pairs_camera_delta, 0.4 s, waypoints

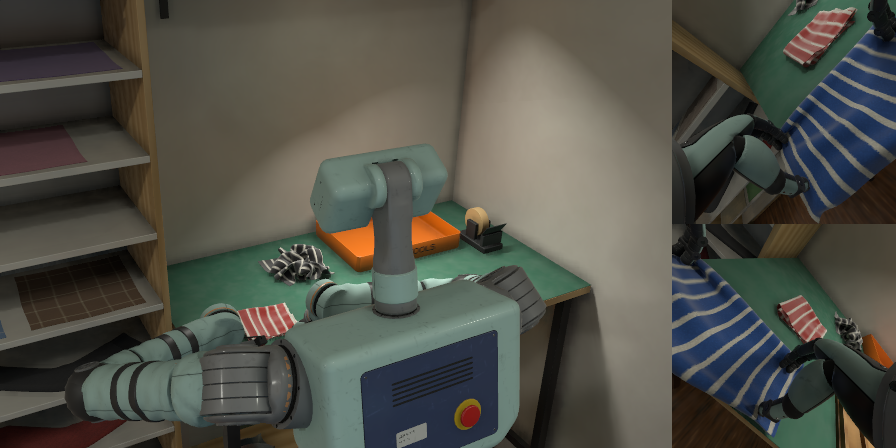R -68 291 1664, 3 93 37, -48 -31 82, 52, tips 13 7 105, 18 71 105, 4 73 105. L -245 329 1579, 3 94 35, 48 30 -83, 51, tips 13 -8 105, 18 -71 105, 3 -71 105. Base. Camera 1013, 2 -90 -44

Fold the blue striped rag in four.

R: position x=-4 y=+0 z=+6 rotation rx=-0.1 ry=-0.1 rz=+0.0 grip=+4 thumb thumb_x=+0 thumb_y=+1 thumb_z=+0 index index_x=+0 index_y=+2 index_z=+0 middle middle_x=+0 middle_y=+4 middle_z=+2 | L: position x=-5 y=-1 z=+6 rotation rx=+0.1 ry=-0.1 rz=+0.1 grip=+2 thumb thumb_x=+0 thumb_y=+0 thumb_z=-1 index index_x=+0 index_y=-2 index_z=+1 middle middle_x=+0 middle_y=-2 middle_z=+1 | base forward=-1 left=+0 turn_left=+0.0
